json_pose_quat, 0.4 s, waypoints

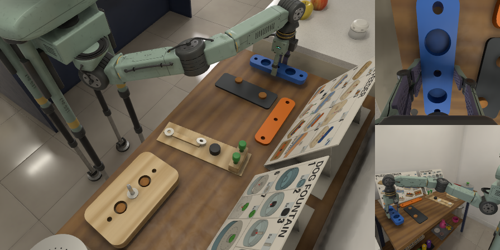R 714 467 897, 1 0 -100, 1 -100 0, 56. Base. Camera 993 -408 1689, -41 45 -80, 80 59 -8
{"arm": {"position": [0.714, 0.467, 0.897], "rotation": [0.000, 1.000, 0.005, 0.003], "gripper": 0.056}, "base": [0.000, 0.000, 0.000]}

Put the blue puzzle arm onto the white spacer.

{"arm": {"position": [0.701, 0.388, 0.936], "rotation": [-0.001, 0.996, -0.092, 0.001], "gripper": 0.046}}
